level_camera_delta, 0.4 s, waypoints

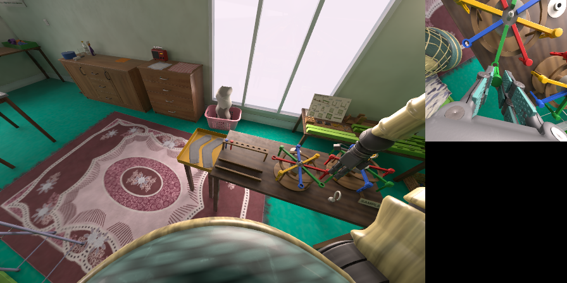R 605 605 374, 1 100 1, 91 -1 41, 20. Base. Head -8 46. Camera 871, 0 72 69, 100 0 0

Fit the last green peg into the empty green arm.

R500510500500500500480 B500500500 E501500
